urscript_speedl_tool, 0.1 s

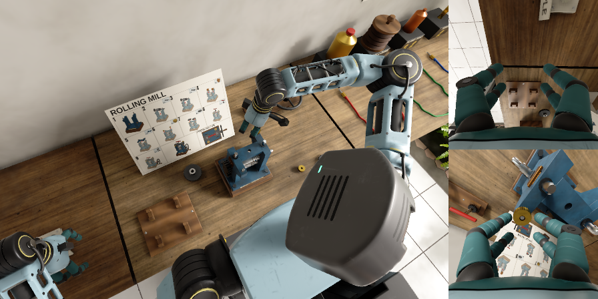R 114 680 384, -8 100 4, -47 0 -88, 33, tips 19 -25 131, 19 25 131, -19 25 131, -19 -25 131. L -387 715 -5, 0 100 0, -44 0 90, 61, tips 19 39 131, 19 -39 131, -19 -39 131, -19 39 131. Base. Camera 915, 3 91 40, 100 -4 0

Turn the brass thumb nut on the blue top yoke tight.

speedl(in_tool([0.000, 0.000, 0.000, 0.00, 0.01, 0.04]), a=5) # right
rq_move(202) # right
set_thumb([0.000, 0.020, 0.000]) # right
set_index([0.000, -0.025, -0.005]) # right
set_middle([0.000, -0.021, -0.005]) # right
set_ring([0.000, 0.025, -0.005]) # right
speedl(in_tool([0.000, 0.000, 0.000, 0.00, 0.00, 0.00]), a=5) # left
rq_move(114) # left
set_thumb([0.000, 0.000, 0.000]) # left
set_index([0.000, 0.000, 0.000]) # left
set_middle([0.000, 0.000, 0.000]) # left
set_ring([0.000, 0.000, 0.000]) # left
set_base([0.000, 0.000, 0.00])
